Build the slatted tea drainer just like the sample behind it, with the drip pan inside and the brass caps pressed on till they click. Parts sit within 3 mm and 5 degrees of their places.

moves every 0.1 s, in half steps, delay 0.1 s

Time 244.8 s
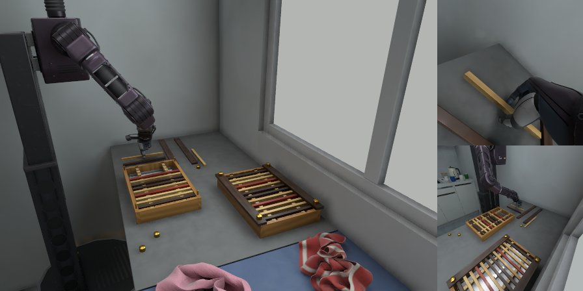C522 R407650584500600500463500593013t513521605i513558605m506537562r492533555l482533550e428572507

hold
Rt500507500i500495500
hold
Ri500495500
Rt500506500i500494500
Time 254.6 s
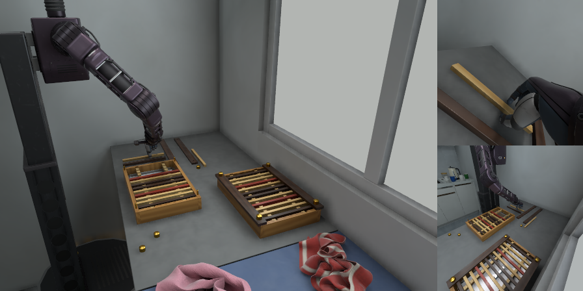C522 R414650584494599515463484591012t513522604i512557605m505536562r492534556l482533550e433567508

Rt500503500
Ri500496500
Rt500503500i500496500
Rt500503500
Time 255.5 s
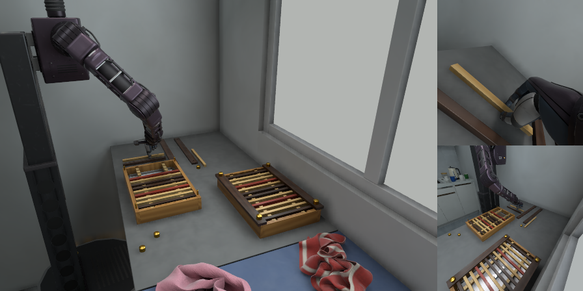C522 R414650584494599515463483591005t513525604i513550606m505536562r492534556l482533550e433568508

Rt501512496i502491496
Rt501512497i502490497m500500497l501500498
Rm500500497r500500498l501500498
Rr500500498
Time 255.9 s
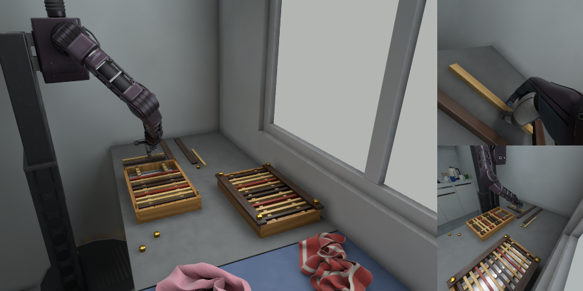C522 R414650584494599515463483591002t513528604i514550605m505537559r492534553l482533548e433568508

Rt501510497i501489496m500500497r500500498l500500498
hold
Rm500500498r500500498l501499499
hold
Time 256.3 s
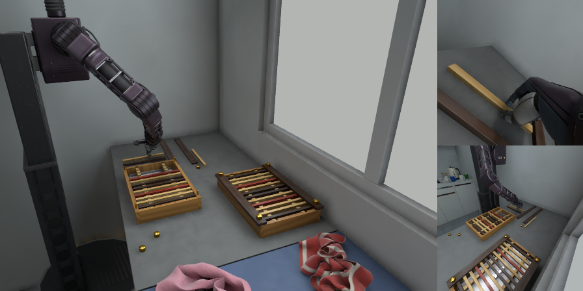C522 R414650584494599515463483591002t513528604i513550605m505537556r492534551l482533546e433568508

hold
hold
hold
hold
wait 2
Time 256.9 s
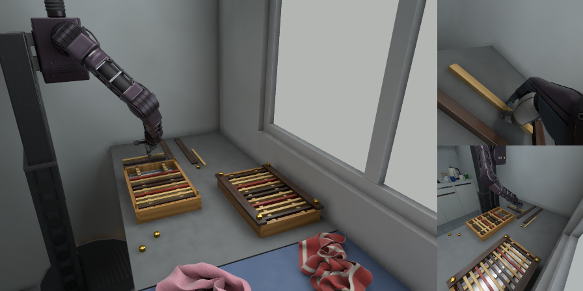C522 R414650584494599515462483591002t513528604i513550605m505537555r492534550l483532545e433568508

hold
hold
R498480501
R498460501e523472491
R507446500492498496500e524468485
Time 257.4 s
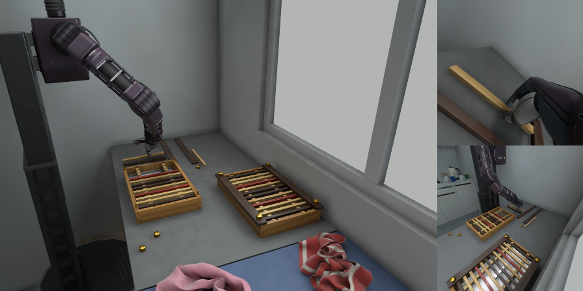C522 R414648585494599515462483591002t513528604i513550605m505537555r492534550l483532545e434566508

R519442499481500491500e517474483
R534450500471502486500e517478496
R540468498464504484500e518482515
R545482498461502483500
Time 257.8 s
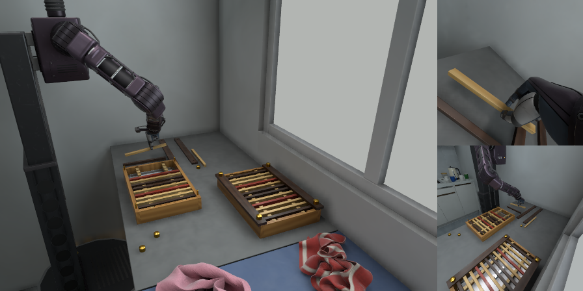C522 R419638583500600502462498593002t513528604i513550605m505537555r492534550l483532545e438561506

R543490499461502483500
R543496499461500483500
R543500499461500483500
R543500499461502483500
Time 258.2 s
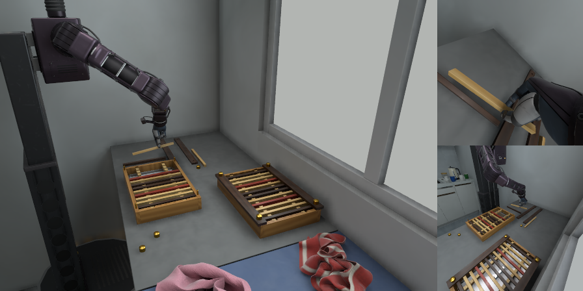C522 R429637582511596475464527589002t513528604i513550605m505537555r492534550l483532545e442558513

R542502497461502483500
R542502497461500483500
R542504497461500483500
R540506498464502484500
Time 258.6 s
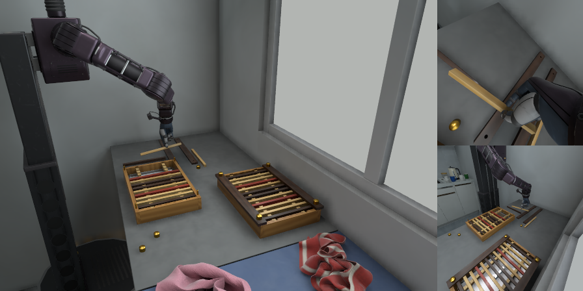C522 R438637580521585451469553579002t513528604i513550605m505537555r492534550l483532545e443555525

R538508498465502485500
R538512498467500484500
R535518497468500486500
R526524499475500488500
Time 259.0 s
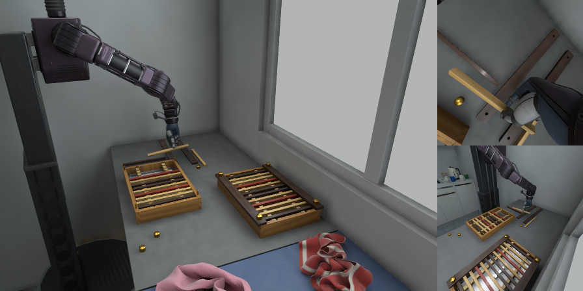C522 R446638579528569433476573564002t513528604i513550605m505537555r492534550l483532545e440555537

R516528498483500493500
R509522499492500496500
R502512499
hold
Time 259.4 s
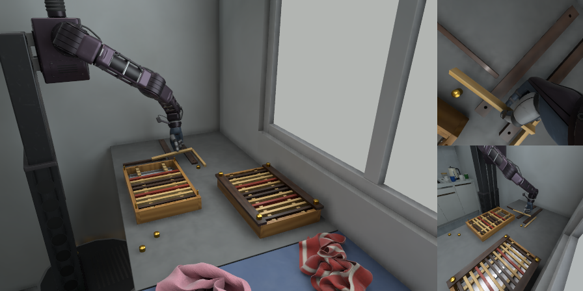C522 R450643578530560425480580556002t513528604i513550605m505537555r492534550l483532545e434558546

hold
hold
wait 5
R498502501498502501500
R498506501498506504500
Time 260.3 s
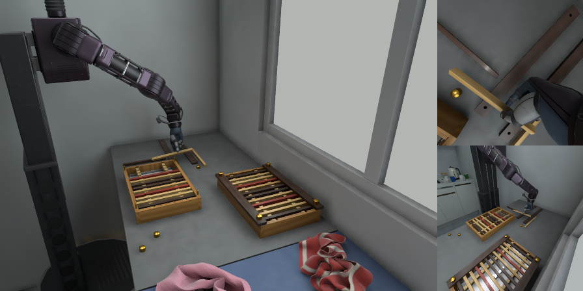C522 R450643578530560426480580556002t513528604i513550605m505537555r492534550l483532545e434559546

R500510503497508507500
R500512503497508507500
R500512503499508506500
R500512500499508506500
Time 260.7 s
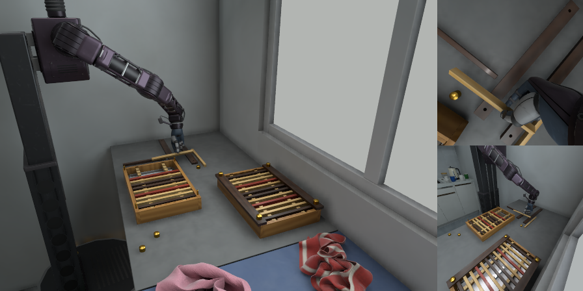C522 R450645578524560424479580556002t513528604i513550605m505537555r492534550l483532545e431560549

R498512501
R497512500
R497508500
hold
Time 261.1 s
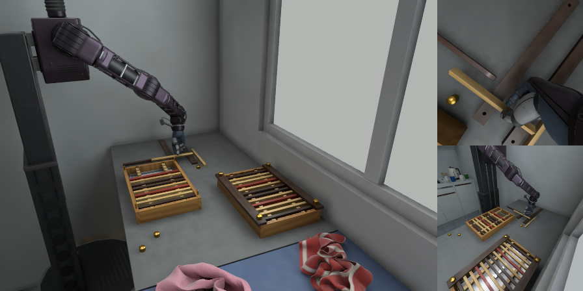C522 R450648579520560423479580556002t513528604i513550605m505537555r492534550l483532545e427562553

hold
hold
Rt499500500i500502500l499500500
Rt499500500
Rt500501500i500502500
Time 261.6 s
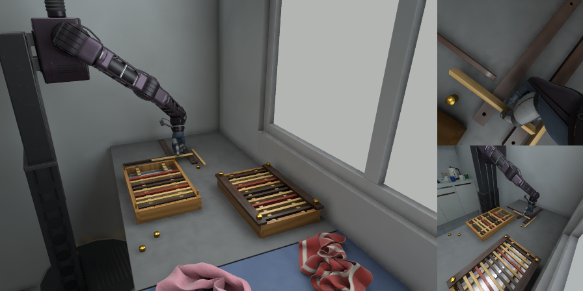C522 R450648578520560423479580556002t513528604i513550605m505537555r492534550l483532545e427562553

Rt500501500i499502500
Ri499502500
Ri499502500
Ri500502500
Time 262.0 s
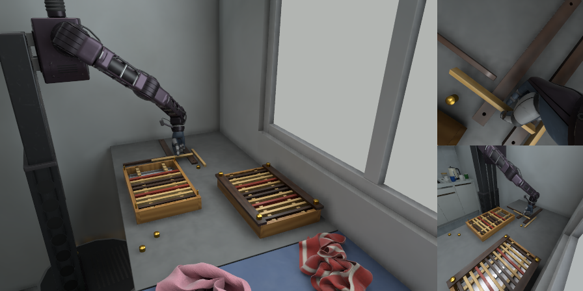C522 R450648578520560423479580556004t512528605i513553605m505537555r492534550l482532545e427562553

Ri500502500
hold
hold
hold
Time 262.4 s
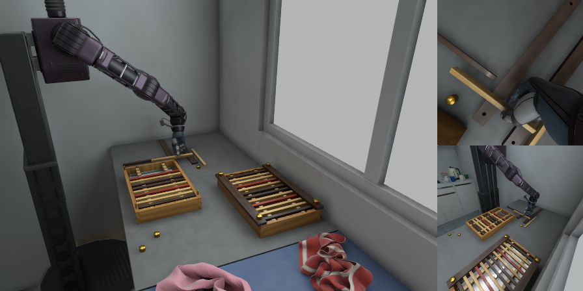C522 R450648578520560423479580556005t513528604i513556605m505537555r492534550l482532545e427562553

hold
R496496505i501501500
R495492511
R495478511i501501500
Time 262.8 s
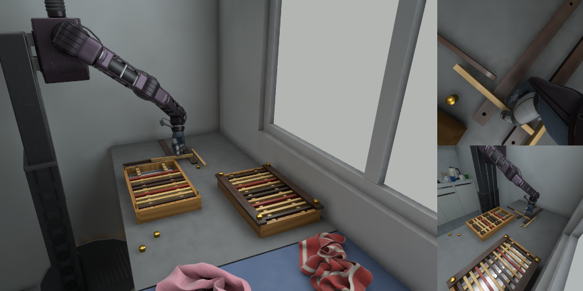C522 R450648578520560423479580556005t513528604i513556605m505537555r492534550l482532545e427562553

R496466505i501500500
R497462500508500501500i501500500
R498468497518500505500i501500500
R499476496526500509500i501500500e548476439
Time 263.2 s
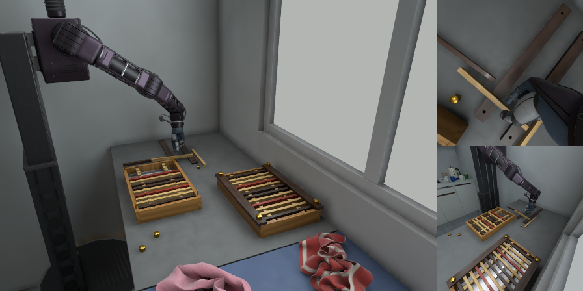C522 R449643580520561424479579558006t513528604i514557605m505537555r492534550l482532545e432559549

R499484496530498511500i501500500
R498486497530498511500i501500500
R496488498531500510500i501500500
R498488497531500510500i501500500
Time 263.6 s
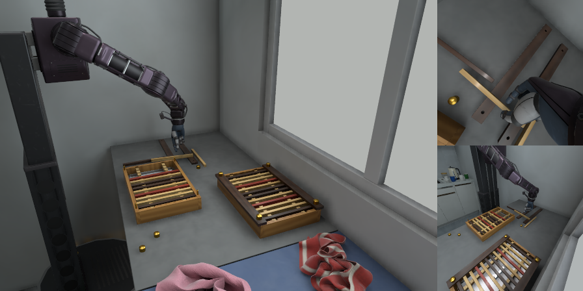C522 R450639580517576437474565571006t513528604i515557605m505537555r492534550l482532545e440555537

R499488496530500508500i501500500
R499490498525498507500i501500500
R499494498515498504500i501500500
R498496501508500501500i501500500
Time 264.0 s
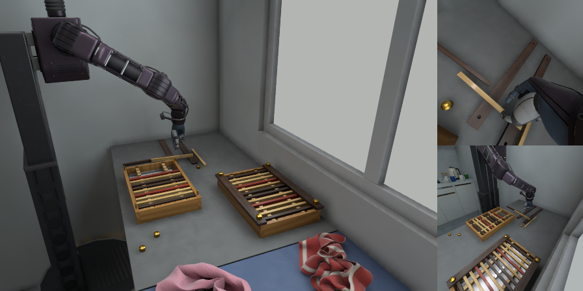C522 R449638579513588453470548582005t513528604i517557605m505537555r492534550l482532545e443555525

hold
hold
hold
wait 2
R497500500
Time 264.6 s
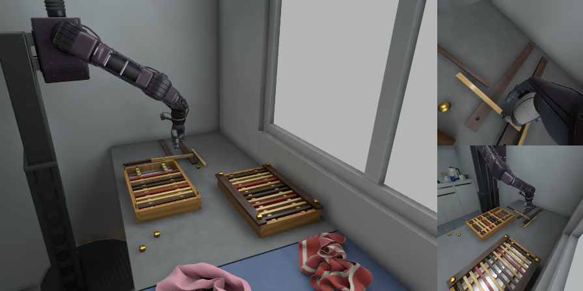C522 R449637580512589457470545584005t513528604i518557605m505537555r492534550l482532545e443555523

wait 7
R496486498504500502500t500493500i496501500m500500507r500501504l500501504
R494474495512500504500r500500506
R490472490522502507500m500500506
R487480485531502510500t500497500i498501500r500500502
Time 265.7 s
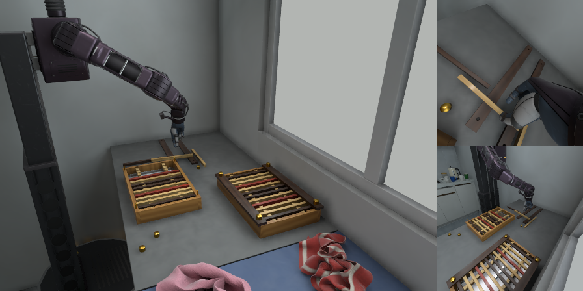C522 R449634579511592461469540586011t512523604i514557605m505536561r492534554l482533549e444554520

R483488483537504511500m500500501r500500501l501500501
R483496483540504511500i499500500
R483510483539504510500
R485524486533502509500
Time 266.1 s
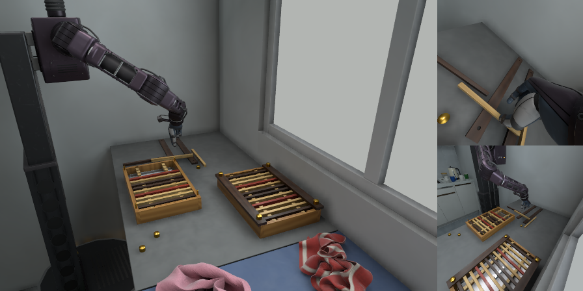C522 R446633576503599485469515594013t512521604i513558605m505536562r492534556l482533550e443554506

R490534490523502505500
R494538495514502502500
R496526498
hold
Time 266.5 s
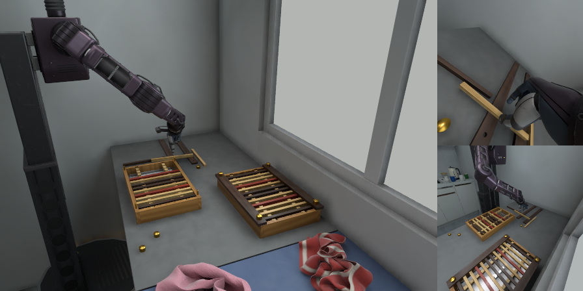C522 R444639575500600500471500596013t512521604i513558605m505536562r492534556l483533550e438559500

hold
hold
R498510501503500500500
R498520501
R497528500504498502500e493514510
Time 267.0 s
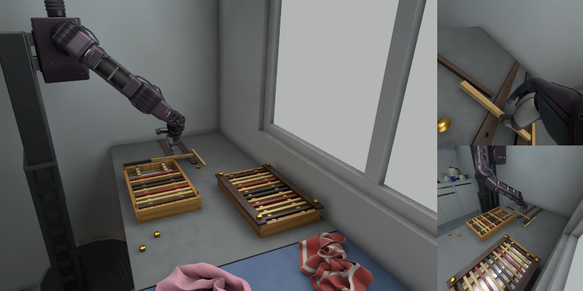C522 R444640575500600500471499596013t512521604i513558605m505536562r492534556l483533550e437560500

R498526501e494514512
R498526501
R498522501
R498512501
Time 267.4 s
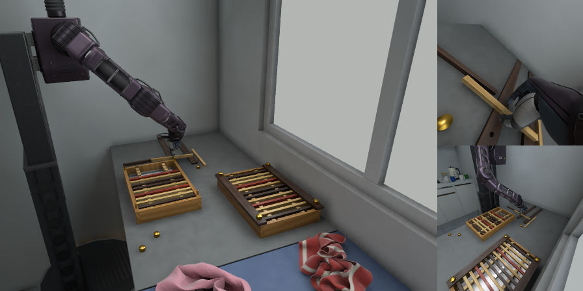C522 R444646575499600502470497595013t512521604i513558605m505536562r492534556l483533550e436564503

R498504501
hold
hold
Rt500505500i500495500
hold
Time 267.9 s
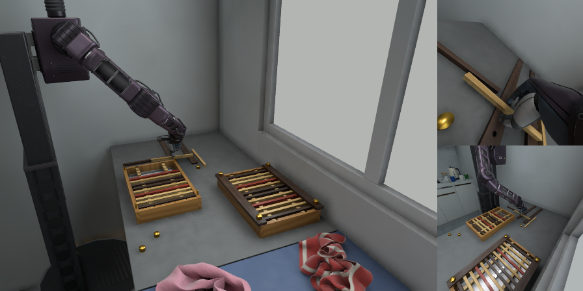C522 R444648575499600502470497595013t512521604i513558605m505536562r492534556l483533550e435565503

Rt500505500i500495500
Rt500504500i500494500
Rt500504500i500495500
Rt500504500i501494500
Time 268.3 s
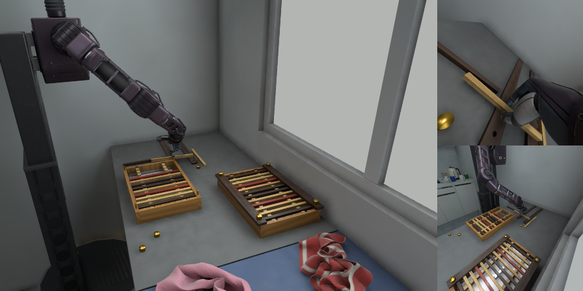C522 R444648575499600502470497595004t513527605i513551606m505536562r492534556l483533550e435565503

Rt500505500i501494500
Rt501503499i501496499
Rt501507497i501492496m500500498r500500498l500500499
Rt501512495i502488494m500500497l500500498
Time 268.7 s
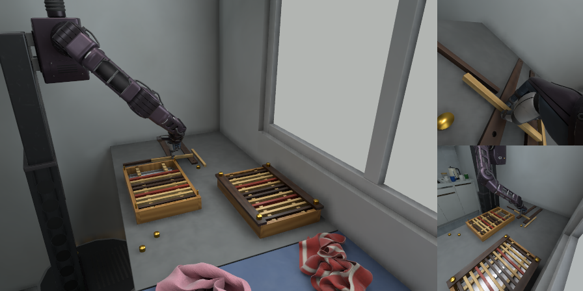C522 R444648575499600502470497595001t513528605i513549606m505536562r492534556l483533550e435565503

Rr500500497
Ri502489496m500500497l500500498
Rm500500497r500500498l500500498
Rr500500498
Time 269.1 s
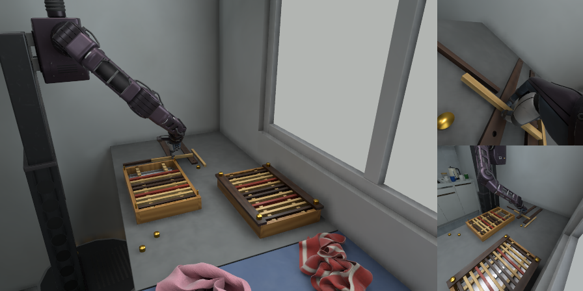C522 R444648575499600502470498595000t513529604i514548605m505537559r492534553l482533548e435565503

Rm500500497r500500498l501500498
hold
Rm500500497r500500498l500501498
hold
R500498503
Rt502511497m500501498r500501498l500501498
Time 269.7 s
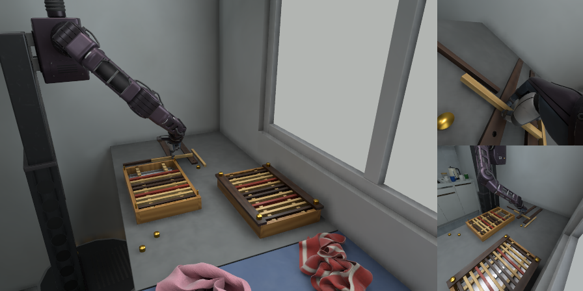C522 R444648575499600502470497595000t512530604i514548605m505537554r492534550l482534545e435565503

hold
hold
Rl501499501
hold
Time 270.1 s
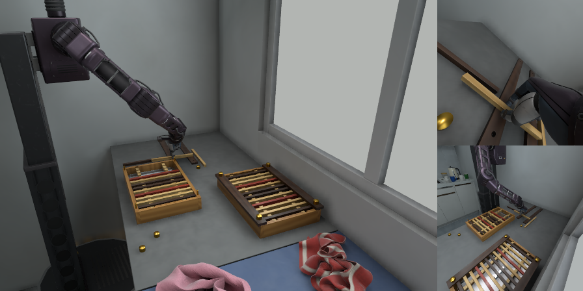C522 R444648575499600502470497595001t513529604i514548605m505538553r492535548l482534543e435565504

Rt501511496
hold
Rl501499501
hold
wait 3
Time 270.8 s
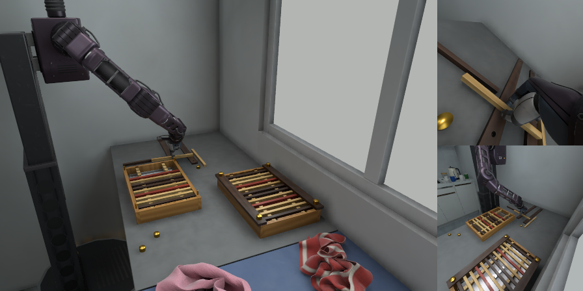C522 R444648575499600502470497595001t513530604i514548605m505538553r492535548l483533545e435565504

R497484500
R497464500
R496440491
R493424476
R486426449499498498500
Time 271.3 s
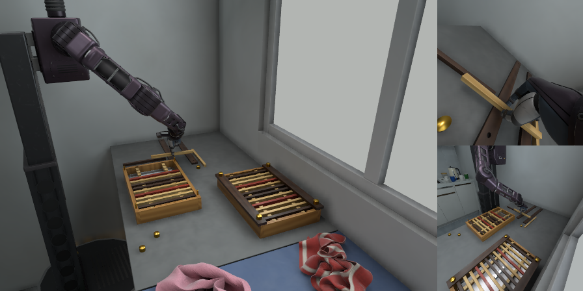C522 R444642574499600502470498595001t513530604i514548605m505538553r492535548l483533545e437561500

R480442423
R476462407497496500500
R475480398
R473492396497496500500
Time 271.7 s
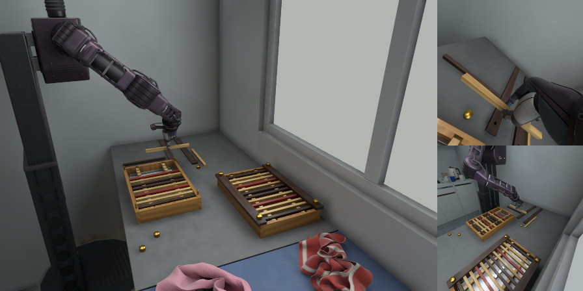C522 R441630561500600502469499595001t513530604i514548605m505538553r492535548l483533545e438551484

R475498395497496500500
R475500398
R475502398497496500500
R477510408
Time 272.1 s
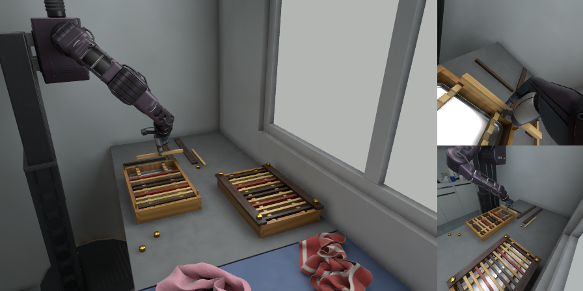C522 R436629540501600500466500594001t513530604i514548605m505538553r492535548l483533545e432543469

R482518422
R488528452499498498500
R495532479
R499522498
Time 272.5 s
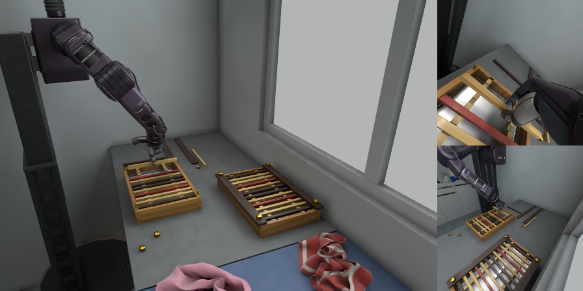C522 R433632524501600499465501594001t513530604i514548605m505538553r492535548l483533545e427539462

R500508503498500501500
hold
hold
R498500501
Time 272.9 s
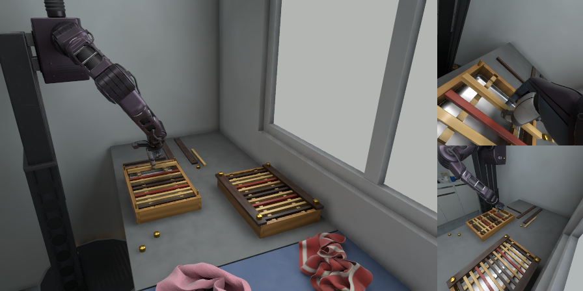C522 R432635524501600499464501593001t513530604i514548605m505538553r492535548l483533545e427541463

hold
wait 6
R500502503503500493500e503496500
R502506503503500490500
R502512503503500490500
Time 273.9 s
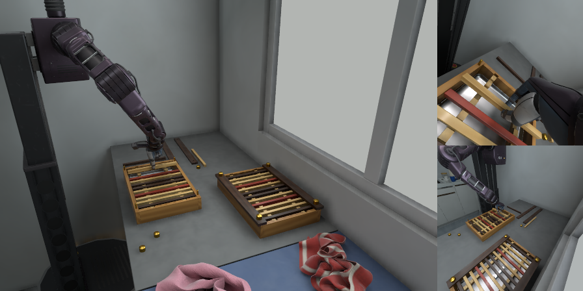C522 R433635524504600500464501593001t513530604i514548605m505538553r492535548l483533545e427541463

R500516503
R496514501500500500500
R493508500
R496506501496500505500
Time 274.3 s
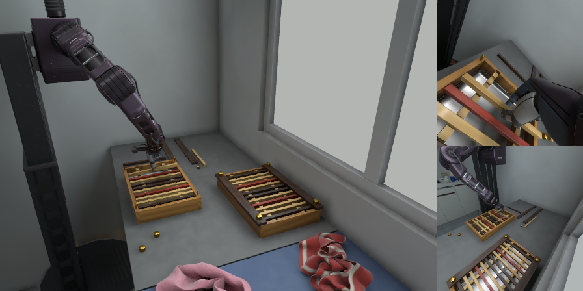C522 R433638524506600501464501593001t513530604i514548605m505538553r492535548l483533545e427542464

R500506503497500507500
R501508504497500507500
R497510507
R500510503498500501500
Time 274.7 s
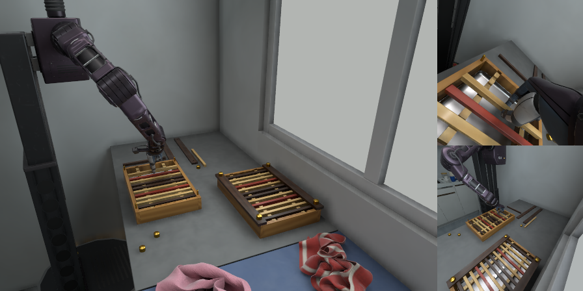C522 R432640524502600499464501593001t513529604i514548605m505538553r492535548l483533545e427544465

R500510500
R500508500
R498504501
hold
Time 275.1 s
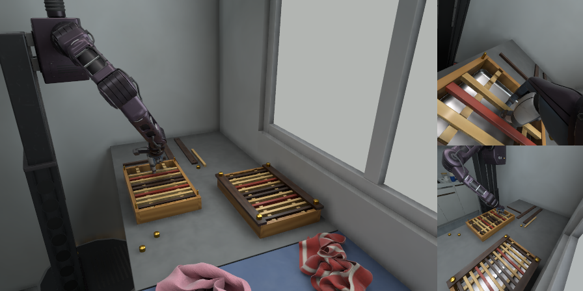C522 R433641524502600499464502593001t513529604i514548605m505538553r492535548l483533545e427546466

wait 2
Rt501506498i501495498l500500501
Rt501500500i500499500l500500501
Rt500498500i500502500l500500499
Rt500496500i499504500l500500499
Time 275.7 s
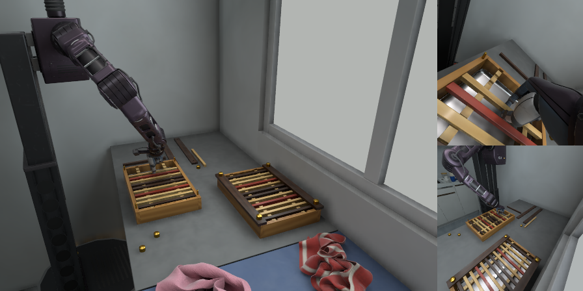C522 R432641524502600499464502593002t513528604i514548605m505538553r492535548l483533545e427546466

R500500503t500495500i500505500
Rt500496500
Rt500496500i500502500l501500500
Rt500496501
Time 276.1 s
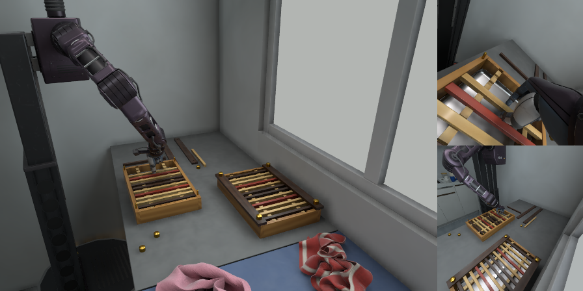C522 R432642524502600499464502593007t513526604i513553605m505538553r492535548l483533544e427546466

Rt500495501
hold
R500490500
R500472500t499495500
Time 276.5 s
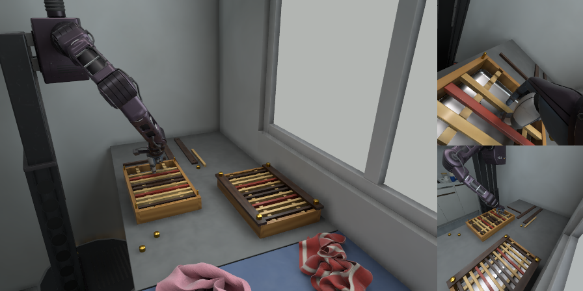C522 R432641524502600499464502593008t513525604i513553605m505538553r492535548l483533544e427546466

R504454509500506500500t499495500
R515440524498516501500t500497500
R525444539498528501500t500502500i500502500m500499504r500499503l500500501
R533458550498536501500i499502500m500500505l500500503
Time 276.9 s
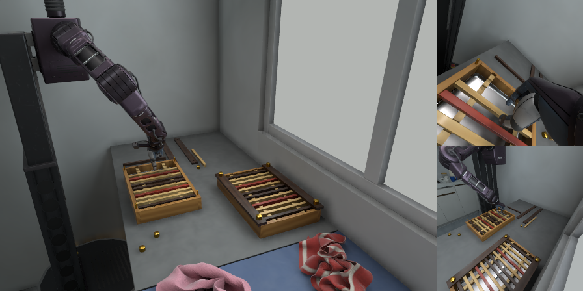C522 R434634525502600498468502595013t512520604i513553605m505538553r492535548l483533544e428541464

R535478556498540501500m500499507l500500503
R536488558498542501500r499501504
R538494557497542500500m500500504
R538496554497542500500r499500503l500500501
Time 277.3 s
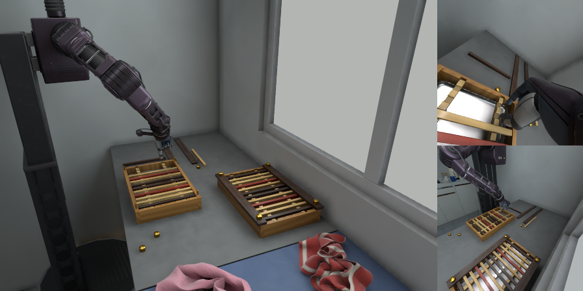C522 R441628535500600497493503600010t513523604i513555605m506537559r492534551l483533547e431540466

R536498555497542500500m500500502r500500502l500500501
R536500555498542501500l500500501
R538500557498542501500r500500501l500500501
R538500554497542500500l500500501
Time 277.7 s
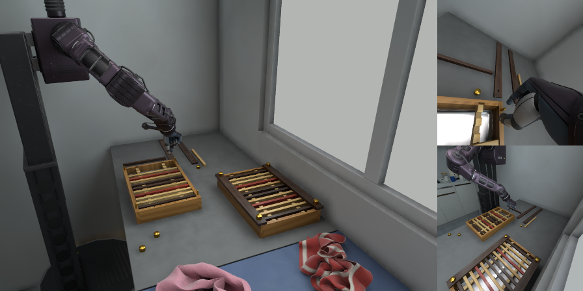C522 R449628546499600495521505598010t513523604i513555605m506536562r492534555l482533548e431547471

R538498554497542500500l500500501
R538498554500542500500l500500501
R538500554498540501500
R536500555498540501500
